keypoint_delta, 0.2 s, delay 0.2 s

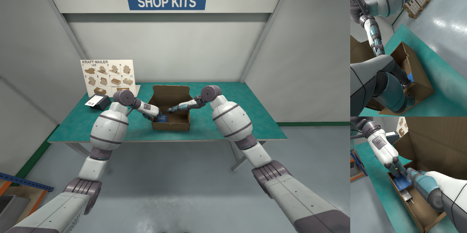R 34 561 457, -28 83 -48, -63 22 75, 34, tips 72 128 92, 38 178 119, 7 187 129. L -139 593 513, 3 96 29, -100 4 -1, 4, tips 21 -42 153, 31 -65 154, 6 -67 155. Base. Head 0 48. Camera 1457, 0 74 67, 100 0 0

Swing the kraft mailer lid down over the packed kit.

R476520519546516517523513507t500500500i499500500m500504495 L500499500504501500495501500t504476491i499513494m500508496 B500500500 E500499
